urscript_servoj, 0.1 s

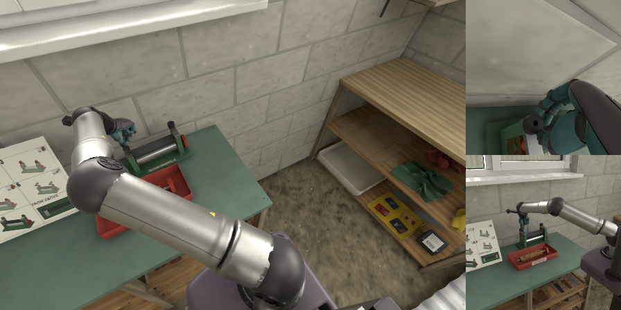R joints -43 69 -48 52 16 49 55, 733 207 158, -1 1 -100, 82 -57 -2, 10, tips 7 34 123, 24 62 125, 6 56 122, -10 40 59, -22 40 54. Torso joints 763. Base. Camera 9 118 803, 55 -30 -78, -47 -88 0
servoj([-0.7533, 1.2026, -0.8347, 0.9115, 0.2759, 0.8569, 0.9634])
rq_move(227)
set_thumb([0.007, 0.034, 0.123])
set_index([0.024, 0.062, 0.125])
set_middle([0.006, 0.056, 0.122])
set_ring([-0.010, 0.040, 0.059])
set_little([-0.022, 0.040, 0.054])
set_torso([0.763])
set_base([0.000, 0.000, 0.0000])

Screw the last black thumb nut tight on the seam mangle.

servoj([-0.7214, 1.3315, -0.9351, 0.6386, 0.2782, 1.2004, 1.3287])
rq_move(255)
set_thumb([0.017, 0.035, 0.123])
set_index([0.023, 0.059, 0.125])
set_middle([0.006, 0.060, 0.124])
set_ring([-0.010, 0.041, 0.058])
set_little([-0.021, 0.041, 0.052])
set_base([0.000, 0.000, 0.0004])
